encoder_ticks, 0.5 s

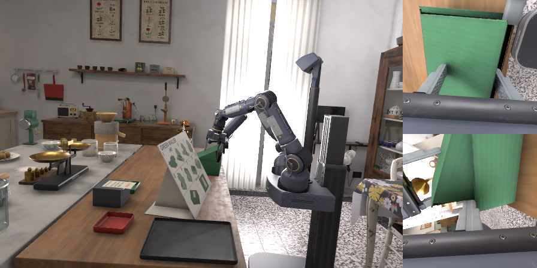R joints -8 40 -33 98 66 86 -53, 468 -114 89, 0 94 -33, 1 -33 -94, 0. L joints -35 41 -3 80 -24 63 -46, 512 -23 113, 19 0 -98, -98 -1 -19, 77. Torso joints 460. Base. Camera 375 1660 463, 12 -98 -15, -99 -13 6
1958,2507,1678,3167,2794,3030,1448,0,1646,2518,2019,2953,1776,2764,1522,77,460,0,0,2048

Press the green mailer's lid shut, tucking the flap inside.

1968,2478,1667,3148,2767,3058,1477,0,1663,2526,2039,2959,1818,2809,1509,76,460,0,0,2048
